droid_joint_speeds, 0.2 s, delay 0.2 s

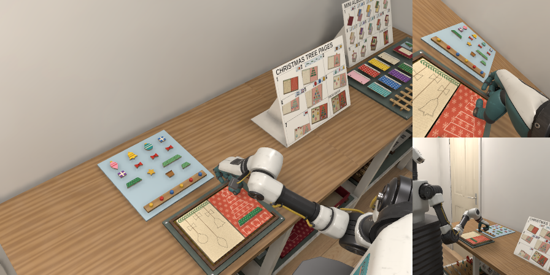R joints -3 25 120 6 -81 32, 414 -353 67, 0 0 -100, 93 -38 0, 12, tips 17 28 106, 18 66 108, 7 44 74, -10 40 66, -22 39 59. Torso joints 365. Base. Camera 230 367 1008, 25 -66 -71, -90 -43 9

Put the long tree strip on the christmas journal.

[0.79, -0.15, -0.99, -0.02, 0.22, -0.34, 0.87, 0.000, 0.000, 0.000, 0.000, 0.000, 0.000, 0.000, 0.000, 0.000, 0.000, 0.000, 0.000, 0.000, 0.000, 0.000, 0.000, 0.000, 0.000, 0.00]
